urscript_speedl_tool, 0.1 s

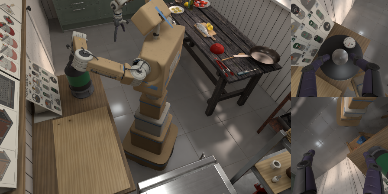R -183 911 1381, 0 100 0, -39 0 -92, 126, tips 0 -74 146, 0 74 147. L -485 971 1102, -35 89 28, 62 0 78, 52, tips 0 35 146, 0 -34 147. Base. Camera 2148, 1 77 64, 100 -2 0

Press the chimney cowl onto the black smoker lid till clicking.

speedl(in_tool([0.000, -0.006, 0.001, 0.00, 0.00, 0.00]), a=5) # right
rq_move(0) # right
set_thumb([0.000, 0.000, 0.000]) # right
set_index([0.000, 0.000, 0.000]) # right
speedl(in_tool([0.002, 0.005, -0.001, 0.00, 0.00, 0.00]), a=5) # left
rq_move(150) # left
set_thumb([0.000, 0.000, 0.000]) # left
set_index([0.000, 0.000, 0.000]) # left
set_base([0.000, 0.000, 0.00])
